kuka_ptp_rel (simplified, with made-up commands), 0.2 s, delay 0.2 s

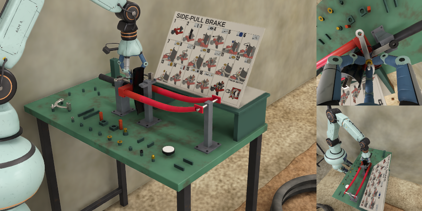R joints 25 20 97 5 54 -44, 440 -204 174, 0 0 -100, 96 29 0, 18, tips 0 -18 132, 14 8 132, -15 8 132. Torso joints 245. Base. Camera -912 -1121 826, 78 46 -43, 50 -87 -3

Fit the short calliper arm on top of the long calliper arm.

PTP_REL {A1 -1.64, A2 -1.03, A3 0.33, A4 -0.64, A5 0.67, A6 4.38}
GRIP(26.6)
